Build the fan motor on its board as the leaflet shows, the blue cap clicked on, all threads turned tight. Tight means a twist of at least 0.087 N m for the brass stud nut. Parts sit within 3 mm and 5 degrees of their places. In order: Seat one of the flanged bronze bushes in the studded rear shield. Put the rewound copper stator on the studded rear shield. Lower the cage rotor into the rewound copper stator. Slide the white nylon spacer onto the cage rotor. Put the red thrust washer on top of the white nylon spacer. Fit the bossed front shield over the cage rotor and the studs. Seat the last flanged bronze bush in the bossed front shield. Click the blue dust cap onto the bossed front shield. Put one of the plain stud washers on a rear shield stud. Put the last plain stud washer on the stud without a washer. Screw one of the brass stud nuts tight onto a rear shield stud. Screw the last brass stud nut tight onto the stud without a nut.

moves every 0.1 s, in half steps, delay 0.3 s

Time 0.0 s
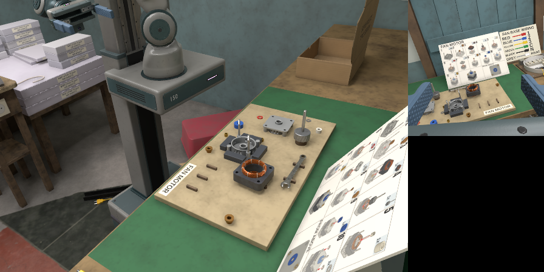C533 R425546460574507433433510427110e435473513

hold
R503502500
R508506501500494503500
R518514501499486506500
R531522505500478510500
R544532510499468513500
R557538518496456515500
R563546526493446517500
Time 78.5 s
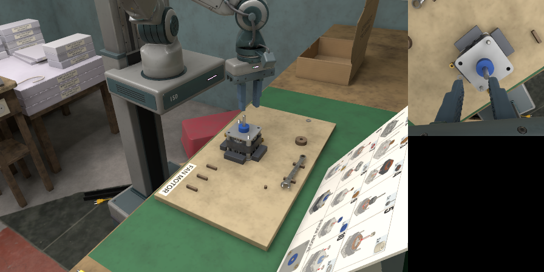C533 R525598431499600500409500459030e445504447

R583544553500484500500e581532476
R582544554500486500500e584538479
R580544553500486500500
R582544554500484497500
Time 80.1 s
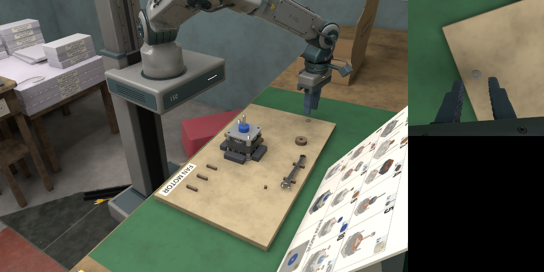C533 R575622464500600500428500430030e499525442

R500518500
R500530500
R498536501498500501500
R498532501
R500524500
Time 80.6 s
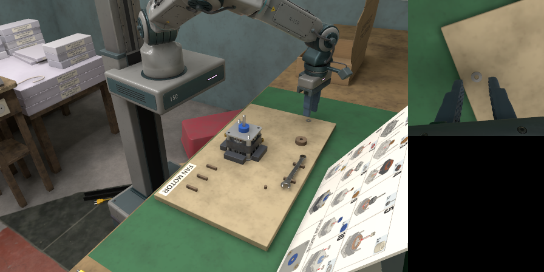C533 R575625464500600500428500430030e499526442

hold
hold
R500502500
hold
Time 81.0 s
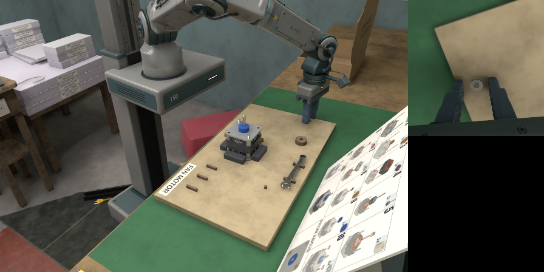C533 R575631464499600499428499430030e501529442

R500502500500500500481
hold
hold
hold
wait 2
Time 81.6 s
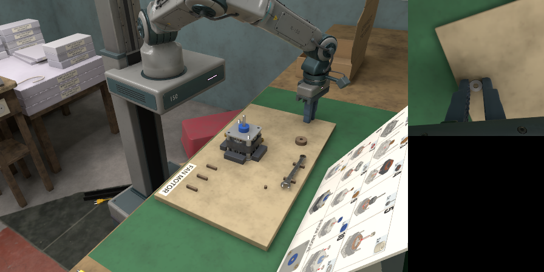C533 R575631464499600500428499430015e502529442

R490494497500502500500
R479486491500504500500
R458476483500508500500
R440470475500510500500e439468487
R422464468500512500500e422460488
R411460463501512502500e410454491
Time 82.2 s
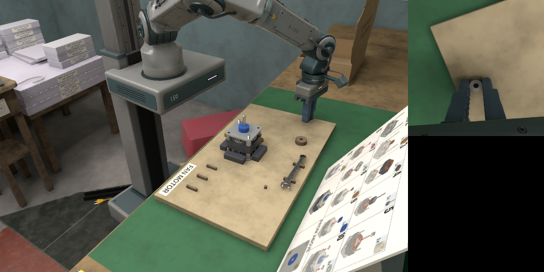C533 R573629463499600500428499431015e500527441

R407458464501514502500e406452499
R407460464500514500500e403452506
R409460463500512500500e402454512
R407460461501512502500e404458518
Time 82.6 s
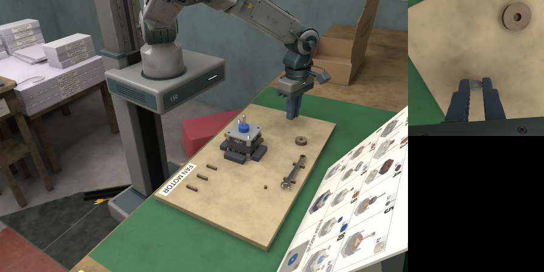C533 R560623458500600499423499436015e484519439

R407460461501512502500e403460523
R410462464500512500500e405464529
R419468470498512501500e420472529
R434480474498512501500e439480525
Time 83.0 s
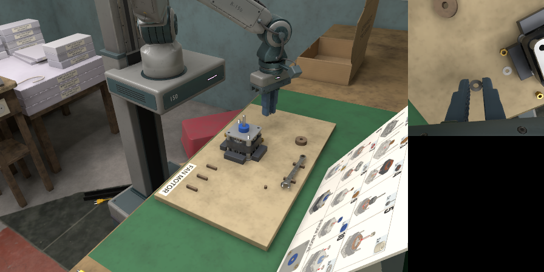C533 R538614449500600500416500445015e463509442

R461500484501510502500e469492512
R483514493501506502500e493502500
R496514498
hold
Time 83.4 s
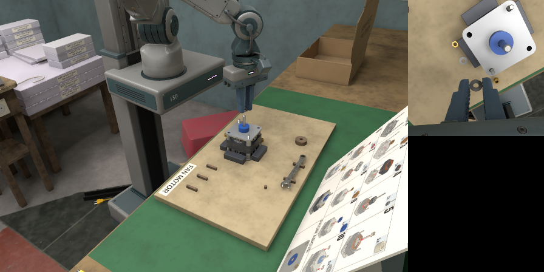C533 R521607442500600499412499453015e446503448

hold
hold
R501502494
R500504490
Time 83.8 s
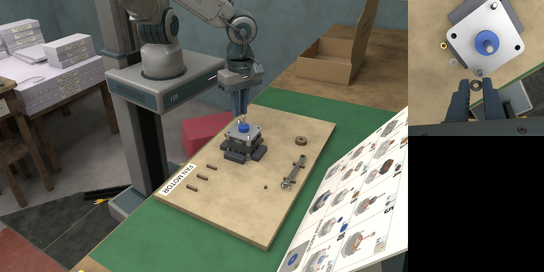C533 R519609441499600500411499455015e445503448

R498506487
R498506487
R497510490
R499514496
